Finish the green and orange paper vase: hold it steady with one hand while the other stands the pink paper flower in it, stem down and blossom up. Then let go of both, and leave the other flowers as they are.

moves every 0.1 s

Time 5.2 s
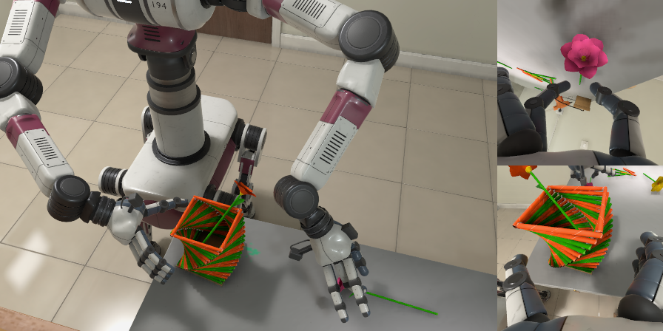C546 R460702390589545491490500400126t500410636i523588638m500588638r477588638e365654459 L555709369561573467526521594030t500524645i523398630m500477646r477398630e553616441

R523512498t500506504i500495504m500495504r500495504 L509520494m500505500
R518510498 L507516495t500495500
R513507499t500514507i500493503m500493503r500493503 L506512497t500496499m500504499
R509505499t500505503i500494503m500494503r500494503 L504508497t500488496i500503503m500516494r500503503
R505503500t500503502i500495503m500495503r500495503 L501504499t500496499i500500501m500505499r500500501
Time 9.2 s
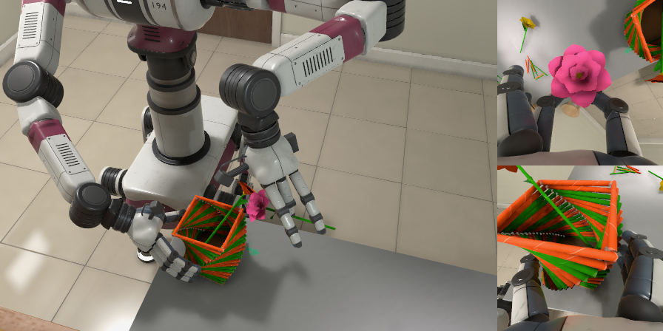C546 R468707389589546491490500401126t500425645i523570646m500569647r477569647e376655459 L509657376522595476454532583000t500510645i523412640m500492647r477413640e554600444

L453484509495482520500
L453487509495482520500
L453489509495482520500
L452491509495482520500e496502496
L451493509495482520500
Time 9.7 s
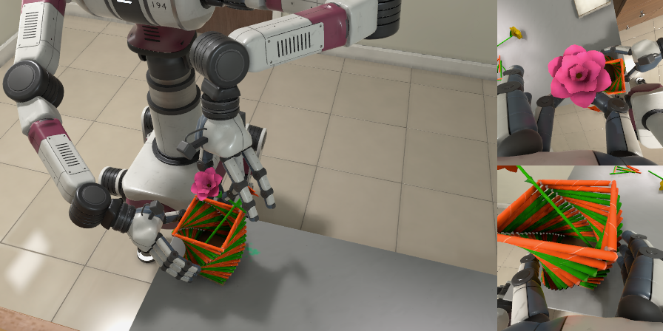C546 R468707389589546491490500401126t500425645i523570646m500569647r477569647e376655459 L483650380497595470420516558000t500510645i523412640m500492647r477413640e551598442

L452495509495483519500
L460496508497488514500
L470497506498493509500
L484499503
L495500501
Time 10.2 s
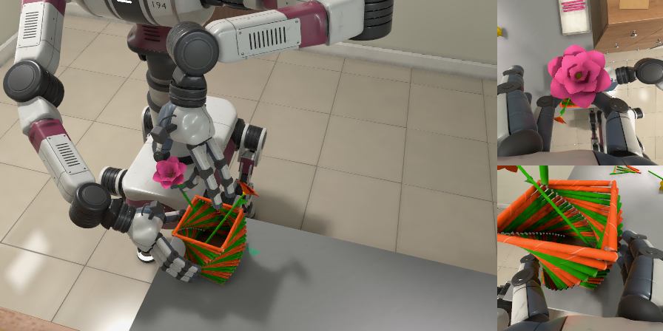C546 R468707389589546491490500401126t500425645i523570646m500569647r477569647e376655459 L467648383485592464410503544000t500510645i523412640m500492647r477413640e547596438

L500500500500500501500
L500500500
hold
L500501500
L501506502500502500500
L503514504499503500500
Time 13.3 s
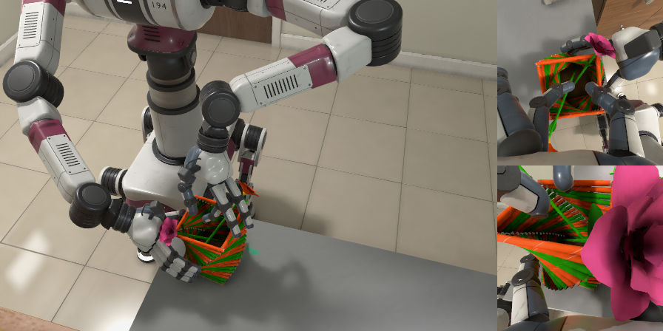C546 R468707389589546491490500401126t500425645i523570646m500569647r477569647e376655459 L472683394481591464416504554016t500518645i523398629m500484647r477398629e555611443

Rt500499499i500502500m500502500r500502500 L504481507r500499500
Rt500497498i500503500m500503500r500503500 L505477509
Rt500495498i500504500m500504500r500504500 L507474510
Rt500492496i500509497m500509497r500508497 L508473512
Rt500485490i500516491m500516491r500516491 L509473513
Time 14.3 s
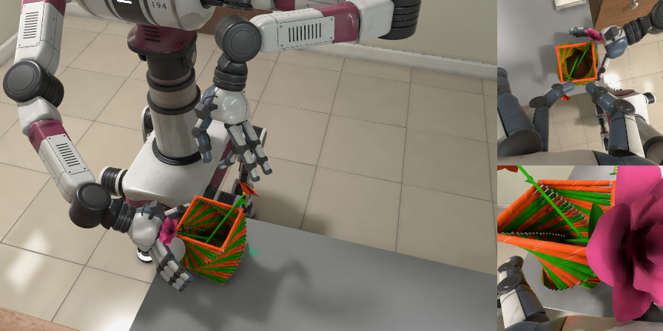C546 R468707389589545491490500401126t500404631i523595633m500595633r477594634e376655459 L481657407480591463416504554016t500518645i523398629m500484647r477397629e566607458

R494499500 L507484511
R488497501 L506489508
R477495502
R467492504
R458486504e456496506 L499500500
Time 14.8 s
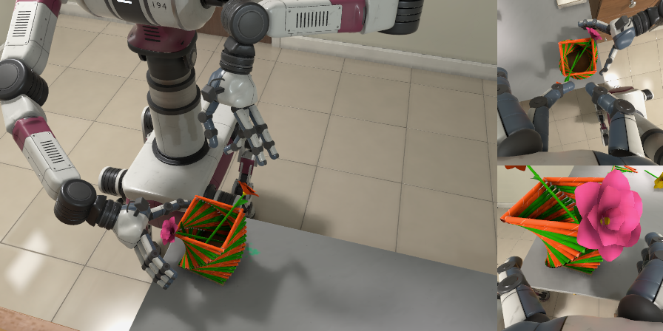C546 R459705390588546491490500401126t500403630i523595633m500596633r477596633e365654459 L483652410480591464416504554016t500518645i523398629m500484647r477397629e568607461

R454480505e454493508
R455476505e456489509 L500499500
R459475505
R467479504
R476484502
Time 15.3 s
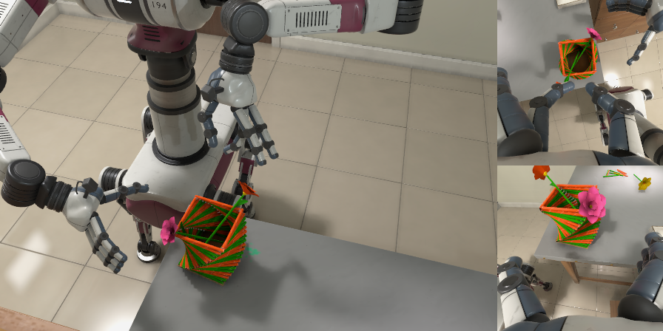C546 R436693393588546490489499401126t500403630i523595633m500596633r477596633e343649463 L483651410480591464416504554016t500518645i523398629m500484647r477397629e568607461

R487491501
hold
R500500500
hold
hold
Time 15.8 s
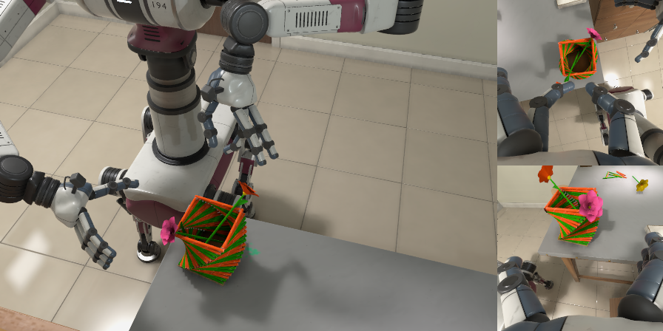C546 R433691393589546491490500401126t500403630i523595633m500596633r477596633e340647464 L483652410481591464416504554016t500518645i523398629m500484647r477397629e568607461

hold
hold
hold
hold
hold
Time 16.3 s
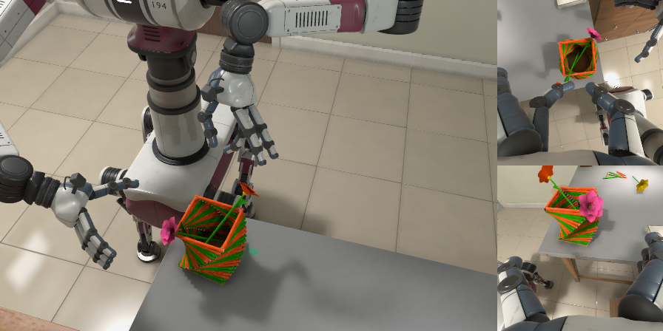C546 R433691393589546491490500401126t500403630i523595633m500596633r477596633e340647464 L483651410481591464416504554016t500518645i523398629m500484647r477397629e568607461

done
